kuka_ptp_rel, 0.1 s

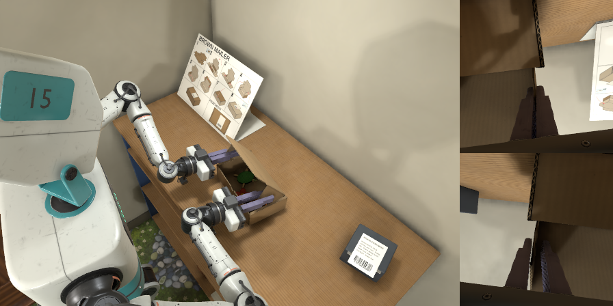R joints 63 22 -95 114 -19 -96 96, 563 -49 115, 98 -4 -17, 5 100 2, 16. L joints 84 42 -119 124 -16 -85 114, 568 163 115, 99 0 -16, 0 100 -2, 2. Torso joints 366. Base. Camera 180 -496 979, 32 58 -75, 87 -49 0

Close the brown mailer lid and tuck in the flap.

R: PTP_REL {A1 -0.67, A2 -0.12, A3 -0.21, A4 1.86, A5 -0.82, A6 -1.97, A7 -0.55}
L: GRIP(2.5)
